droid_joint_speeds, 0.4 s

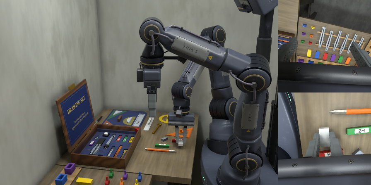R joints -39 13 -1 130 -14 46 143, 269 -45 36, 1 13 -99, 100 -8 0, 19. L joints -4 5 4 62 -22 114 -1, 375 322 345, 0 0 -100, 0 100 0, 110. Torso joints 333. Base. Camera 341 1212 695, 8 -94 -33, -100 -8 -3

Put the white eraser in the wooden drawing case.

[0.08, 0.24, -0.03, -0.67, 0.07, 0.40, -0.18, 0.90, 0.00, 0.00, 0.00, 0.00, 0.00, 0.00, 0.00, 0.00, 0.000, 0.000, 0.000, 0.000]
